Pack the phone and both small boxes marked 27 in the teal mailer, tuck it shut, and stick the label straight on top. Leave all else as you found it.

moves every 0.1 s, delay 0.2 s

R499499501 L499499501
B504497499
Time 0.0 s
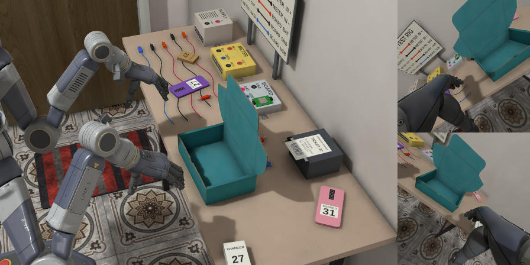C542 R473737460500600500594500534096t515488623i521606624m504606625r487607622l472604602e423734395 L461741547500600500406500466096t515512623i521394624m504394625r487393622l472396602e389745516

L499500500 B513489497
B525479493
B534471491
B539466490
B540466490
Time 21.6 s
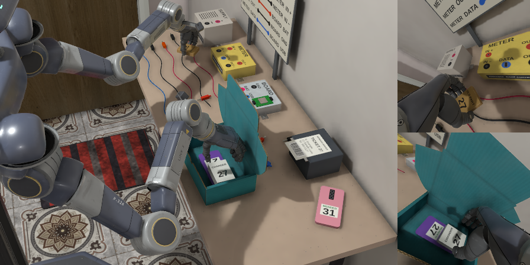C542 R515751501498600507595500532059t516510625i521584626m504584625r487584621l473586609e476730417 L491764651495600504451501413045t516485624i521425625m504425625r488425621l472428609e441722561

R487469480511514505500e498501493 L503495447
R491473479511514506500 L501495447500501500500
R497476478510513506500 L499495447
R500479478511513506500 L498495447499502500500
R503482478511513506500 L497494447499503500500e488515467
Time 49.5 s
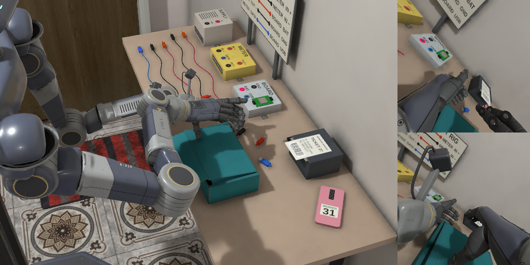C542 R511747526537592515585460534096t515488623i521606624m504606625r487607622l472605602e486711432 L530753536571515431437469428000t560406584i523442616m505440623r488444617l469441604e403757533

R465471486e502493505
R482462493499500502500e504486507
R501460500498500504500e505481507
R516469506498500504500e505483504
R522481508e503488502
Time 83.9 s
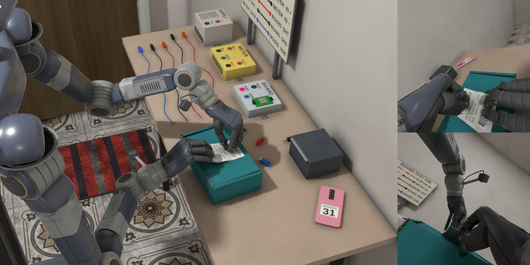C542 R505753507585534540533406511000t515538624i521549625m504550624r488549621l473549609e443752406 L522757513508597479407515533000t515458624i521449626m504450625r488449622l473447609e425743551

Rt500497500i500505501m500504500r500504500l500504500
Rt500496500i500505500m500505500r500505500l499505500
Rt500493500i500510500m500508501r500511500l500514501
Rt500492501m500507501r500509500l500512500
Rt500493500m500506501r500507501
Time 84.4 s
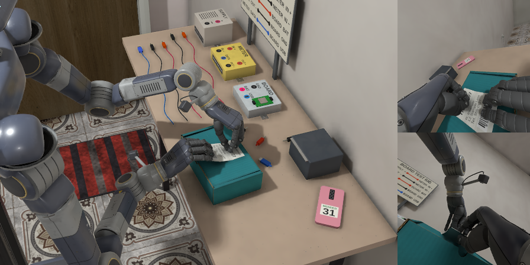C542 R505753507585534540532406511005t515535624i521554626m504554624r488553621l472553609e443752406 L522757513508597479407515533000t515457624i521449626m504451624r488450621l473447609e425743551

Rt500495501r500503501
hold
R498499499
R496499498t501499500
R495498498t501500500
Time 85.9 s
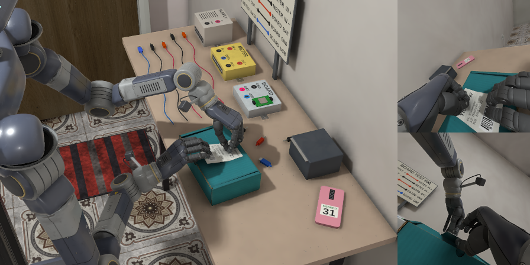C542 R502752505585534540532406511020t515527624i521562625m504562625r488562622l472564609e443751404 L522757513508597479407515533000t515457624i521449626m504452623r488451620l473447609e425743551

R478501491497500506500
R473504488496500509500
R473509488494500512500
R481520492492500513500 L498505501
R492530499492500513500 L499504501
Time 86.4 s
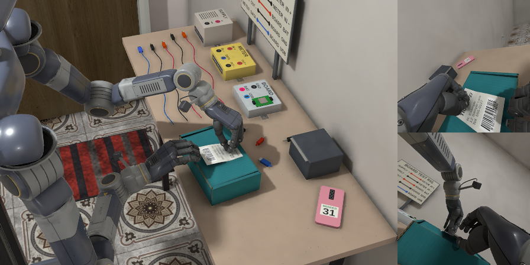C542 R493753502582542539540409515016t515531624i521562625m504562625r488562622l472564609e442750399 L522757513508597479407515533000t515457624i521448626m504452623r488451620l473447609e425743551

R499528502493500511500e493504502 L499503501
R503520503495500507500e492504503 L497502500
R506511504497500504500 L490503497
R508504504 L483504493
L478504491
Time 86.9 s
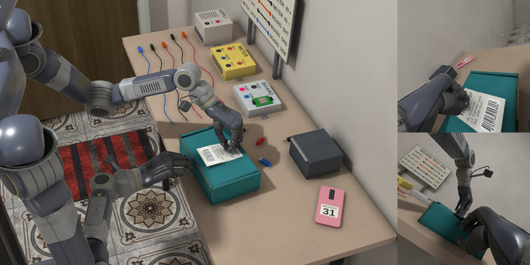C542 R489767500571563532557422526016t515531624i521562625m504562625r488563622l472564609e440750398 L521757513508598479407514533000t515457624i521448626m504451624r488450621l473447609e425743551

R501500500 L476505490
Rm500501501 L475505489
L476505489
L477504490
L480504491
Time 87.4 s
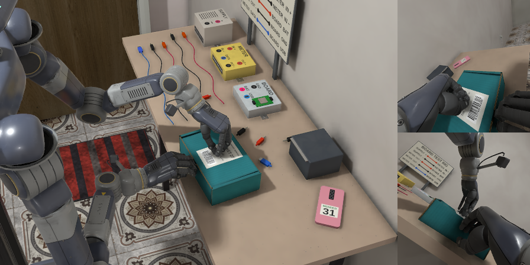C542 R491768501570564532559423526016t515531624i521562625m504562625r488563622l472564609e439751399 L511757509508597479407515533000t514456624i521448626m504450624r488449621l473447609e418748548

L487504494
L494503498
Rm499501500
Lt501498500i500504499m500500501
L498501500t501498499i500503499
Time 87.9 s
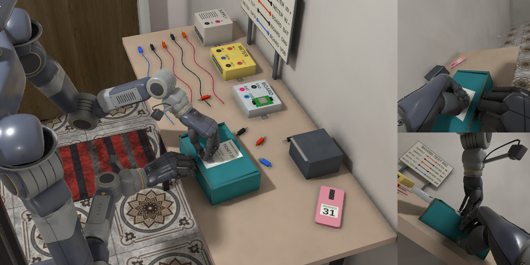C542 R491768501570564532558423526016t515531624i521562625m504562625r488563622l472564609e439751399 L504757505508597479407515533000t514456624i521448626m504450624r488449621l473447609e413751546

L497490501t501498499
R500498498 L496478505t501498499i500503499
R497490490 L493471517t500505500i501495501m500493501r499493501l498493501
R496481482t500495500i500506500m500507500r500506500l500506500 L489472529t500519501i501479502m499479502r499482501l498481501e503493516
R502472477t500487500i500514500m501514500r500513500l500512500 L486477536t500525501i501472501m500469502r500477501l499477501
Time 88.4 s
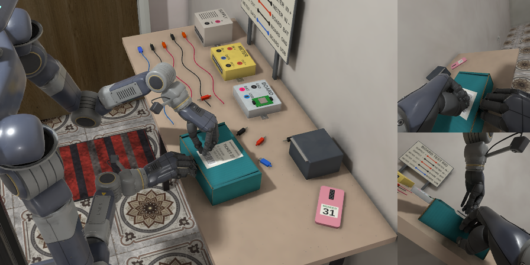C542 R491767501570564532559423526017t515531624i521562625m503563625r488562622l472564609e439751399 L503751507507598479407514533000t515458624i521448626m504450625r488449622l473447609e415750547

R510467475t500483500i500518500m501515500l500515500 L485481538t500524500i499481499m500477499r500477499l500481500
R515465475m500512500r500511500l500513500 L485482539i499488497l501489499
R516464474m500506500r500508500 L485482538i499495498l501493498
R515465475 L488485532
R515466476 L491489523m500499500
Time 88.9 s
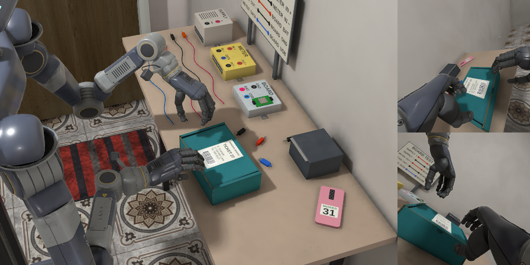C542 R496751488570564532559423526050t515515624i521580625m504579625r488577622l472581610e445742386 L496739528508597479407514533049t515486624i521422625m504421625r487420622l471421610e414747555

R513471479 L494494512
R509478484
R504488491 L499500500
hold
hold
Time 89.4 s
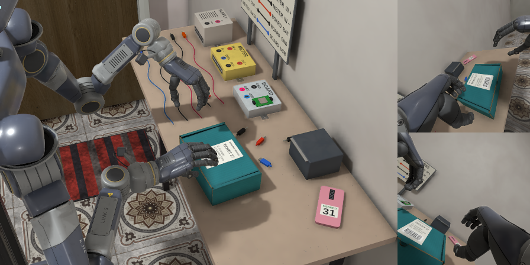C542 R502736477570564532559424527053t515513624i521581625m504580625r488581622l472583610e446732375 L492736536507598479407514533053t515487624i521420625m504420625r487419621l472418609e413746559

hold
hold
hold
R499500500
hold
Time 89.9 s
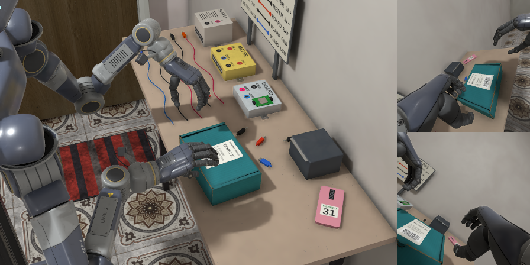C542 R503736476570564532559423526053t515513624i521581625m504580625r488581622l472583610e446732374 L492736536507598479407514533053t515487624i521420625m504420625r487419621l472418609e413746559

hold
hold
hold
hold
hold
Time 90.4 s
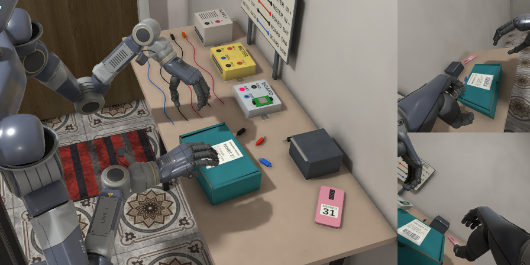C542 R503736477570564532559423526053t515513624i521581625m504580625r488581622l472583610e446732374 L492736536507598479407514533053t515487624i521420625m504420625r487419621l472418609e413746559

done
